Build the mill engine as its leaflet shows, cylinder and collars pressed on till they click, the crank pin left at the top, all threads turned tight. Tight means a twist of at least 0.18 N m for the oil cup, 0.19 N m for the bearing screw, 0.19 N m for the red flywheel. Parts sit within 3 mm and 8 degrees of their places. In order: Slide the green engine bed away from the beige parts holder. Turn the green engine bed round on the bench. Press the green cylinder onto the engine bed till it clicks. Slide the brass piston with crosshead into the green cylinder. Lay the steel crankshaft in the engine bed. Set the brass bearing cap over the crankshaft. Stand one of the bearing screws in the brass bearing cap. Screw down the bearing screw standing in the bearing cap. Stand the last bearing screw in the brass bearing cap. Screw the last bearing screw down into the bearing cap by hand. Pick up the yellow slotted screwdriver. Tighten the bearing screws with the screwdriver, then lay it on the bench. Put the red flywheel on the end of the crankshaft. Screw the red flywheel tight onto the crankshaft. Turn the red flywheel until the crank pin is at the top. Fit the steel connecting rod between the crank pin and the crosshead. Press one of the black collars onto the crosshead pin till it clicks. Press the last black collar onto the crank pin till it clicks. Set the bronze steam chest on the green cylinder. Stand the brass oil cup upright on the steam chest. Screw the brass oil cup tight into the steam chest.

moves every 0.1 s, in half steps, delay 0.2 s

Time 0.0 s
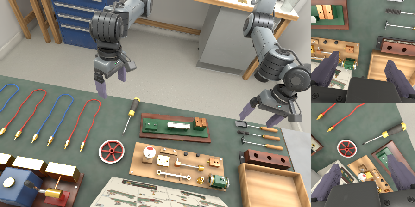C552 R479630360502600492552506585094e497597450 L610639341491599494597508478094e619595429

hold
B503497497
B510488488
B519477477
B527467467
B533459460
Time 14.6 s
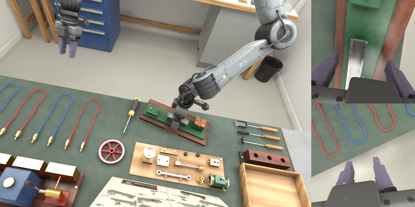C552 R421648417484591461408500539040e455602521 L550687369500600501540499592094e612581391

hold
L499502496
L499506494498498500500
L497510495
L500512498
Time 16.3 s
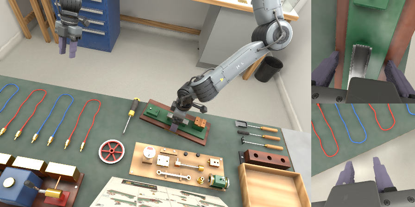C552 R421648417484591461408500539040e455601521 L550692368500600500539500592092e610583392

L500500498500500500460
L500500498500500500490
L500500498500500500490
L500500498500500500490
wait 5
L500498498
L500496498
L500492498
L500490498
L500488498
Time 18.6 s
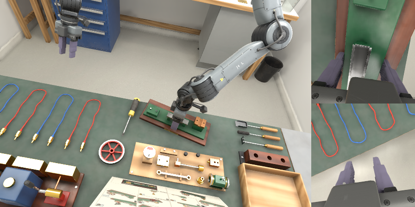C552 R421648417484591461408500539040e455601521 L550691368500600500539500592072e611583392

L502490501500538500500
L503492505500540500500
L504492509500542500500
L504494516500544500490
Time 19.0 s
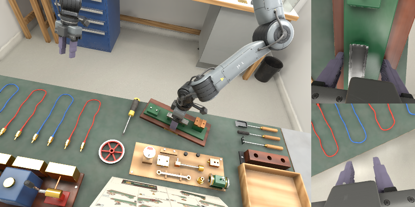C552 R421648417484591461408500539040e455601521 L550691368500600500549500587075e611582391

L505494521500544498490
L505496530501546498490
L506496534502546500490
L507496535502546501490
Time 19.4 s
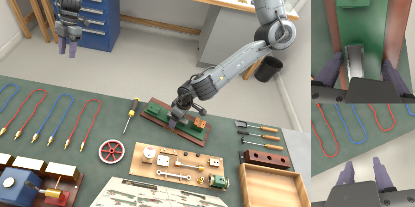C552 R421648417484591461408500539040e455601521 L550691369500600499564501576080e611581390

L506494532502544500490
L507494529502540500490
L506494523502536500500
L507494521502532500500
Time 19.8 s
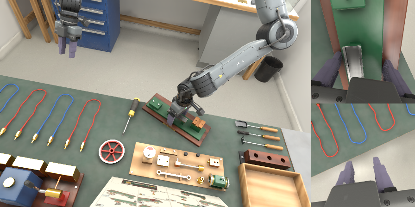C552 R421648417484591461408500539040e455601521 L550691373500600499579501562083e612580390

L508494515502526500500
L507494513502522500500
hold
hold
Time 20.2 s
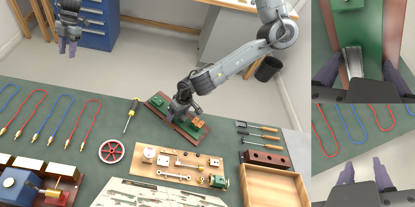C552 R421648417484591461408500539040e455601521 L550691375500600500585500553083e613580390

hold
L505496505500516500500
L505496503500518500500
L503496503502524500500
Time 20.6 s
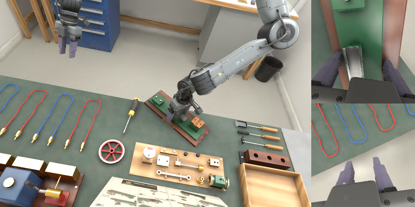C552 R421648417484591461408500539040e455601521 L551691376500600500586500552082e613580390

L502496501502530500500
L502496500500538500500
L502496500500544500500
L500496502500548500490
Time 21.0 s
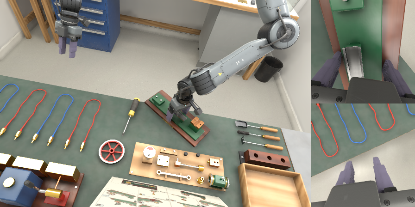C552 R421648417484591461408500539040e455601521 L551691376500600500588500547084e613579390

L501496504500550500490
L500496508500552500490
L500496510500554500490
L500494510500554500490
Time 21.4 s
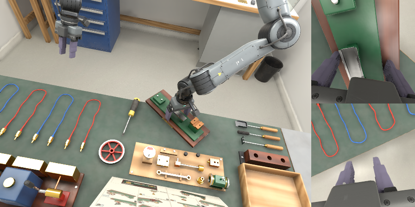C552 R421648417484591461408500539040e455601521 L551691376500600500595500532090e613579389

L502492510500552500490
L502492508500550500490
L501490504500548500490
L502490500500548498490
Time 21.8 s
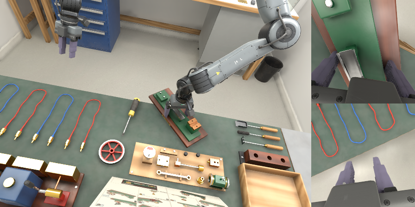C552 R421648417484591461408500539040e455601521 L550691378500600500600500509094e612578388

L503490497500546500500
L503490495500544500500
L502488493500542498500
L502490493498542500500e498484484
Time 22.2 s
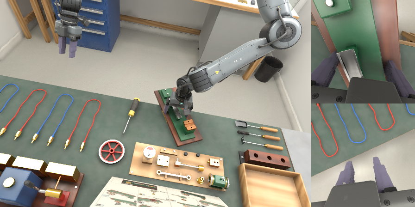C552 R421648417484591461408500539040e455601521 L550692380500600501599500486093e612577386

L503490495498538500500
L504490493498534499500
L504488493498532500500
L504488493498526500500
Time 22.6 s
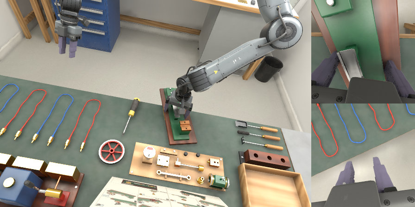C552 R421648417484591461408500539040e455601521 L550692381500600501595500468093e611576385

L504490493498522499500
L504490491500516500490
hold
hold
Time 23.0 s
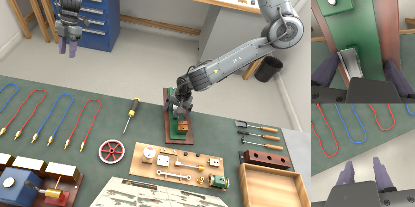C552 R421648417484591461408500539040e455601521 L550691381500600500592500460091e611575384

hold
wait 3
L500494492498514500500
L500494492498516500500
L500494492498522499500
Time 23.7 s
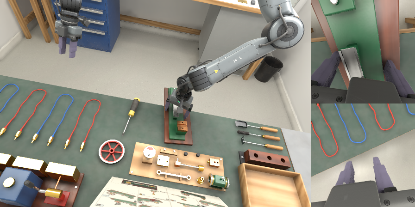C552 R421648417484591461408500539040e455601521 L550691381500600501591500458090e611575384

L501494494498530500500
L501494494498538500500
L501494496498544499500
L501494496500546500500
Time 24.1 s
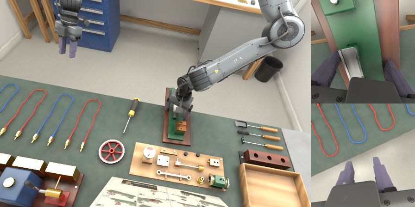C552 R421648417484591461408500539040e455601521 L550691380500600500587500451090e611575383

L501492496500546500500
L501492496500548500500
L501492496500548500500
L501490494498546500500
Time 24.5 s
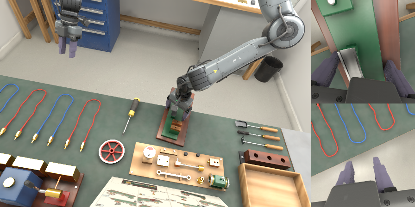C552 R421648417484591461408500539040e455601521 L550691381500600501574501433092e610574382

L501490494498546499500
L501490494498548500500
L503490495498548500500
L501488496500548500500
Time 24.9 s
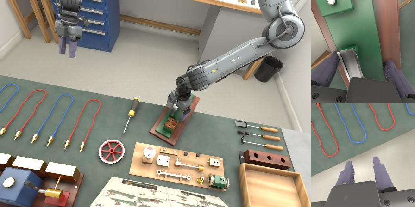C552 R421648417484591461408500539040e455601521 L550692381500600501560500420092e609573381

L501488494500548500500
L498488490500546500500
L497488488498544500500
L495488487500548500500
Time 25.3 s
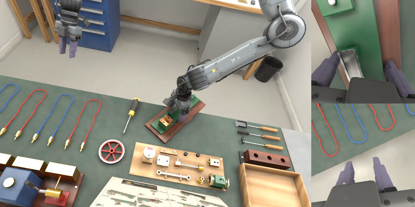C552 R421648417484591461408500539040e455601521 L550692381500600500536500407091e608572379

L496488484500548500500
L496488483498548500500
L495488479500548500500
L494488475500550500500
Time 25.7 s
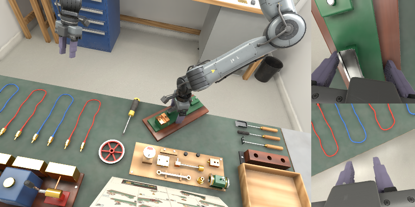C552 R421648417484591461408500539040e455601521 L550692380500600500515500401092e606571378

L491488471499554502500
L491488469499556502500
L491488471500552500500
L490488478498550500500
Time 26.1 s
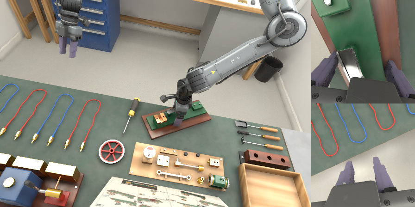C552 R421648417484591461408500539040e455601521 L550692376500600501492501400094e605569376

L490488484499552502500
L491488488499552502500
L494488491500552500500
L495490495500546500500
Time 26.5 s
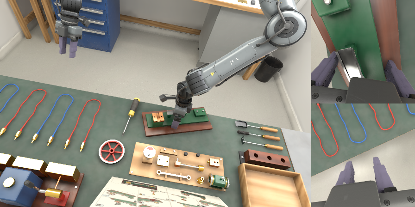C552 R421648417484591461408500539040e455601521 L550691372500600500471500404094e603568374

L496490499500544502500
L496490499499540502500
L496490501499538502500
hold
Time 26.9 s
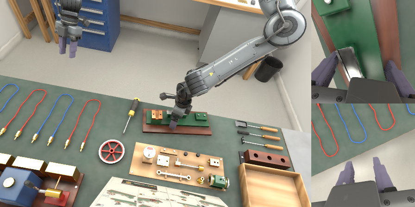C552 R421648417484591461408500539040e455601521 L550692372501600500457500410094e601567372

hold
hold
L498490499500516500510
L498492499500508502500
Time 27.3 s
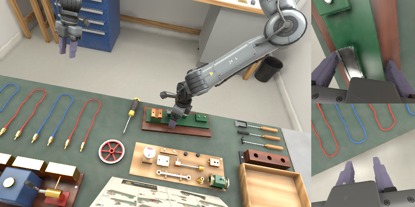C552 R421648417484591461408500539040e455601521 L550691372500600500452500412094e601566372

L498492499500496502500
L498492499498486500500
L502500500500478500500
L503502503500476500500
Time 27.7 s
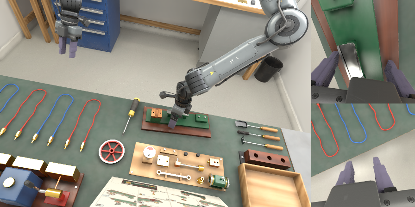C552 R421648417484591461408500539040e455601521 L549690371500600500457500410094e601566372

L504500499500478500500
L502500500500484500500
hold
hold
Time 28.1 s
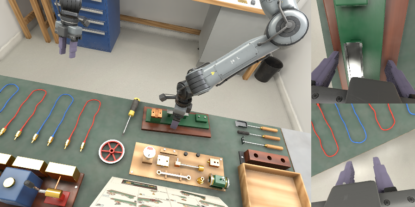C552 R421648417484591461408500539040e455601521 L549690371500600500474500404094e603567373

hold
L500490500
L500476500500498500492
L500460500500496500500
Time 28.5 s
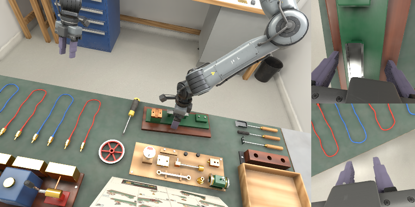C552 R421648417484591461408500539040e455601521 L549690372500600500475500403094e603567374

L501450498500490500500
L502450493498468500500
L507458488496444501500e527480502
L514468480495424503500
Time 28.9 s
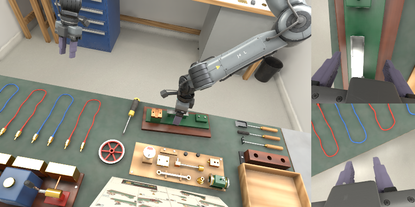C552 R421648417484591461408500539040e455601521 L549682371500600500479500402086e607563373

L516472471493410506500
L523478466493406506500
L524482461494406508500
L526484457494406510500
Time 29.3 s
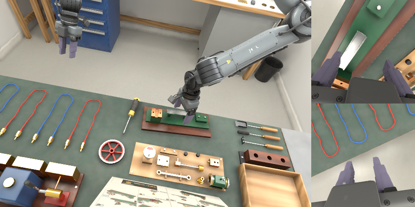C552 R421648417484591461408500539040e455601521 L552674366498600494541496409086e614560375

L528486454495408512500
L531488451495406512500
L533488449493406514500
L532490445494406516500
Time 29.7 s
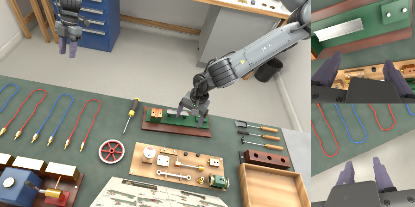C552 R421648417484591461408500539040e455601521 L558670357497599488591498458086e621559379

L534492444496404517500e519490510
L533492442495402520500
L533492442495402522500
L536494444497404523500
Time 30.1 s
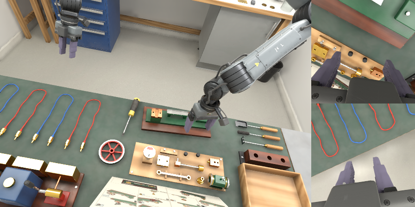C552 R421648417484591461408500539040e455601521 L566668345496598482595510530086e626557382

L533494442495404524500
L531496443496404526500
L532500445496406528500
L532500445496410528500
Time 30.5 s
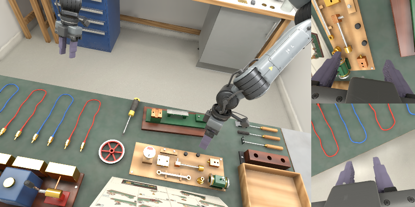C552 R421648417484591461408500539040e455601521 L574667332495597475547525585086e629557385

L530502447497412530500
L527504450497412532500e499508504
L526504453497412532500
L523506451498412533500
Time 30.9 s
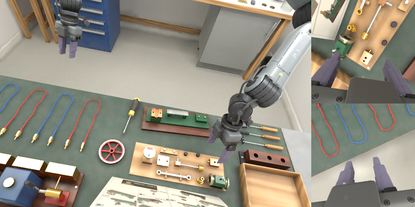C552 R421648417484591461408500539040e455601521 L581667320493595468476530593086e630559387

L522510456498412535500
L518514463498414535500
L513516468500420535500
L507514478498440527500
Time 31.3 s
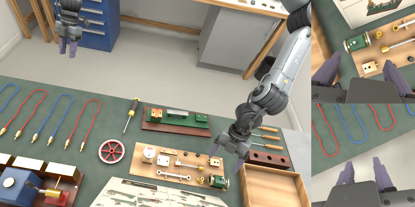C552 R421648417484591461408500539040e455601521 L586669310493592462418516555086e628563388

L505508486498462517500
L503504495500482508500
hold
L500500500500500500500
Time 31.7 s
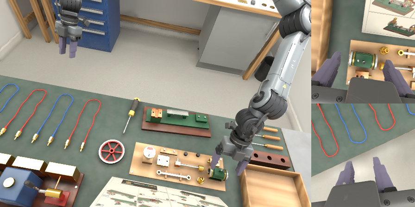C552 R421648417484591461408500539040e455601521 L588672306492591458402500518086e626568390

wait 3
L499504506500500500493
L498510511
L498524517500502498500
L496536517
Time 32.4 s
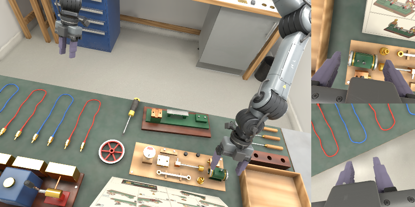C552 R421648417484591461408500539040e455601521 L587672306492591458402500518086e626569391

L496548509
L495552497
L496544491
L497532488
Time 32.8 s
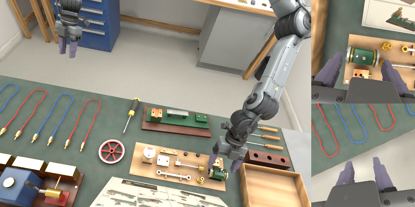C552 R421648417484591461408500539040e455601521 L587679309493591458402500518079e624572392

L500520490
L499510494
hold
hold
